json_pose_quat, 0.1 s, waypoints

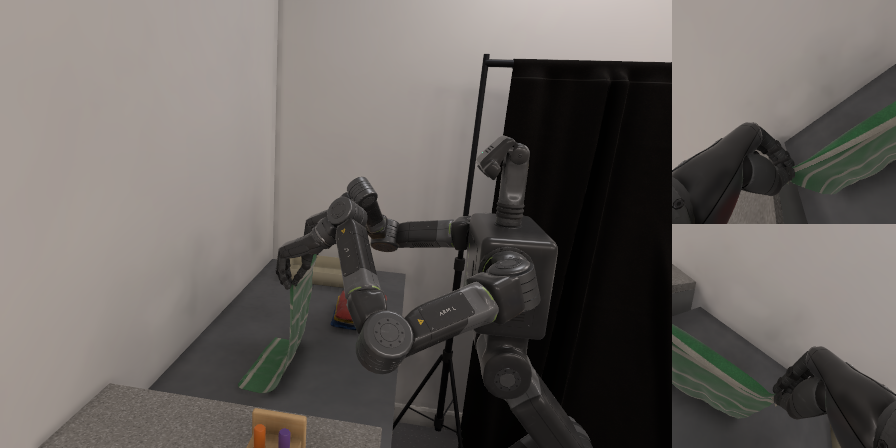R 520 -76 327, 13 0 -99, 99 0 13, 0, tips 14 39 125, 22 49 125, 4 48 125, -13 47 122, -28 49 110. L 520 184 327, 13 0 -99, -99 0 -13, 0, tips 16 -40 124, 21 -52 126, 7 -50 127, -13 -47 122, -28 -49 109. Base. Camera 258 1221 760, 15 -96 -26, -98 -17 6
{"right": {"position": [0.520, -0.076, 0.327], "rotation": [0.047, 0.706, 0.706, 0.047], "gripper": 0.000, "thumb": [0.014, 0.039, 0.125], "index": [0.022, 0.049, 0.125], "middle": [0.004, 0.048, 0.125], "ring": [-0.013, 0.047, 0.122], "little": [-0.028, 0.049, 0.110]}, "left": {"position": [0.520, 0.184, 0.327], "rotation": [0.045, -0.706, 0.705, -0.049], "gripper": 0.000, "thumb": [0.016, -0.040, 0.124], "index": [0.021, -0.052, 0.126], "middle": [0.007, -0.050, 0.127], "ring": [-0.013, -0.047, 0.122], "little": [-0.028, -0.049, 0.109]}, "base": [0.000, 0.000, 0.000]}

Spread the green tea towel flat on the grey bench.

{"right": {"position": [0.509, -0.076, 0.319], "rotation": [0.048, 0.705, 0.706, 0.048], "gripper": 0.001, "thumb": [0.020, 0.076, 0.104], "index": [0.018, 0.027, 0.114], "middle": [0.005, 0.039, 0.120]}, "left": {"position": [0.510, 0.184, 0.320], "rotation": [0.047, -0.706, 0.705, -0.051], "thumb": [0.020, -0.075, 0.105], "index": [0.019, -0.031, 0.116], "middle": [0.005, -0.037, 0.120], "ring": [-0.012, -0.048, 0.122]}}
